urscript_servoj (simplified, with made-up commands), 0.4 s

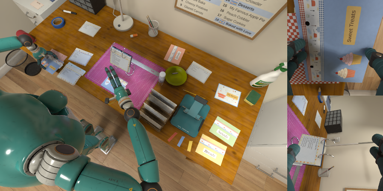R joints 26 83 -34 131 -19 10 99, 401 -129 302, 45 88 -15, 17 8 98, 119, tips 0 -69 146, 12 68 147, -12 68 147. L joints 9 82 -24 101 77 -70 18, 324 499 29, 0 -1 -100, -100 -1 0, 99, tips 0 59 146, 12 -56 147, -12 -56 147. Torso joints 484. Base. Camera 218 -458 948, 28 20 -94, 55 -83 -1
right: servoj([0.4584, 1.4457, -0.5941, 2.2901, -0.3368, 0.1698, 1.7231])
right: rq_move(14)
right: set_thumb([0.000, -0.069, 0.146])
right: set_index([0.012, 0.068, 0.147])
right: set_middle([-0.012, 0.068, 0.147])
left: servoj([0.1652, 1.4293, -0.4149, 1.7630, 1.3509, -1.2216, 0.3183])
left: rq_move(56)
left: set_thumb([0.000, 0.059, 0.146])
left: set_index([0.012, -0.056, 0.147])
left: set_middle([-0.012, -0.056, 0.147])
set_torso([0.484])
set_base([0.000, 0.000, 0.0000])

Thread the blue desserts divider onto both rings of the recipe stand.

right: rq_move(13)
right: set_index([0.012, 0.068, 0.146])
right: set_middle([-0.012, 0.068, 0.146])
left: servoj([0.1697, 1.4089, -0.4284, 1.7479, 1.3309, -1.2134, 0.3148])
left: rq_move(85)
left: set_thumb([0.000, 0.052, 0.147])
left: set_index([0.012, -0.050, 0.147])
left: set_middle([-0.012, -0.050, 0.147])
set_base([0.000, 0.000, -0.0001])
